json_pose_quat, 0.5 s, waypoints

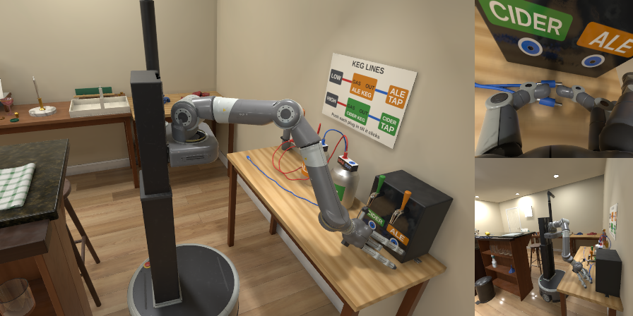R 700 -441 784, 77 1 -64, 16 -97 17, 9, tips 0 -18 157, 30 123 158, 0 14 159, -30 123 158. Base. Camera -102 -1112 1610, 28 84 -47, 95 -30 4
{"arm": {"position": [0.700, -0.441, 0.784], "rotation": [0.045, 0.898, 0.109, 0.423], "gripper": 0.009, "thumb": [0.000, -0.018, 0.157], "index": [0.030, 0.123, 0.158], "middle": [0.000, 0.014, 0.159], "ring": [-0.030, 0.123, 0.158]}, "base": [0.000, 0.000, 0.000]}

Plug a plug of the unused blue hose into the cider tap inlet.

{"arm": {"position": [0.689, -0.439, 0.771], "rotation": [0.046, 0.900, 0.109, 0.418], "gripper": 0.012, "thumb": [0.000, -0.019, 0.158], "index": [0.030, 0.125, 0.156], "middle": [0.000, 0.017, 0.160], "ring": [-0.030, 0.125, 0.156]}}
